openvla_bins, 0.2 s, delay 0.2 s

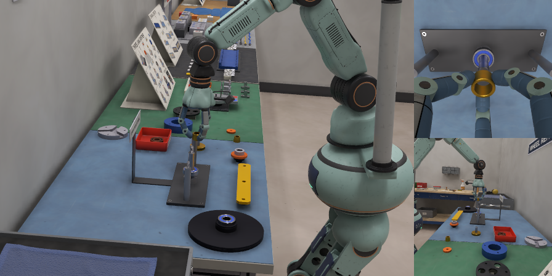R -30 -11 1769, -6 93 35, -55 26 -80, 22, tips 0 -19 146, 17 10 146, -16 9 146. Base. Camera 1648, 6 -93 -36

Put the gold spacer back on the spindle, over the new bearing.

127 138 132 128 128 128 13 128 128 128 128 128 128 128 128 128 128 128 128
